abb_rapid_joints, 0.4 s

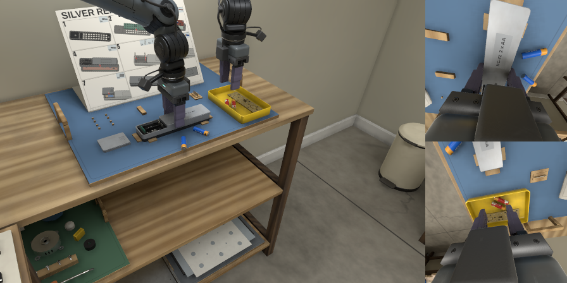R joints 62 43 -110 118 -63 -36 71, 268 -183 113, 1 0 -100, 100 0 1, 45. L joints 56 9 -111 90 -63 -33 80, 273 7 43, 0 0 -100, -100 0 0, 53. Torso joints 729. Base. Camera -412 356 530, 65 -47 -60, -56 -83 4
T_ROB_R: MoveAbsJ [62.4,42.7,-110.2,118.4,-63.0,-36.2,70.5], vmax, fine, tool0;
T_ROB_R: g_MoveTo 44.6;
T_ROB_L: MoveAbsJ [56.0,8.7,-111.5,90.0,-62.7,-33.5,79.7], vmax, fine, tool0;
T_ROB_L: g_MoveTo 53.3;
Set_torso [728.9];
Set_base [0.0,0.0,0.0];

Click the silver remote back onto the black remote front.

T_ROB_R: MoveAbsJ [62.6,42.9,-110.1,118.8,-63.4,-36.1,70.8], vmax, fine, tool0;
T_ROB_L: MoveAbsJ [55.8,8.8,-111.7,89.6,-62.2,-33.6,79.2], vmax, fine, tool0;
T_ROB_L: g_MoveTo 43.4;
Set_torso [727.5];
Set_base [0.1,-0.1,0.0];
